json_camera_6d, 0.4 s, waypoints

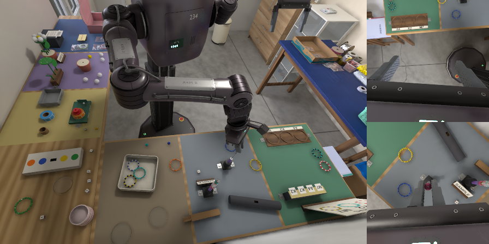R 223 102 670, 27 72 64, -56 66 -50, 13. L 442 -400 727, 0 86 51, -100 0 -1, 110. Base. Camera 794, 8 -56 -82
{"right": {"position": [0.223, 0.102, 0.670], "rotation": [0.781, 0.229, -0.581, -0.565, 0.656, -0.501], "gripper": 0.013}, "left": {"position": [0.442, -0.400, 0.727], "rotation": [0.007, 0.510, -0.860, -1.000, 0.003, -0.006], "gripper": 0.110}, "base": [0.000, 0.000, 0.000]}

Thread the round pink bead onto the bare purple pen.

{"right": {"position": [0.224, 0.105, 0.673], "rotation": [0.781, 0.227, -0.582, -0.565, 0.656, -0.501], "gripper": 0.000}, "left": {"position": [0.441, -0.400, 0.727], "rotation": [0.006, 0.509, -0.861, -1.000, 0.004, -0.004], "gripper": 0.110}, "base": [0.000, 0.000, 0.000]}
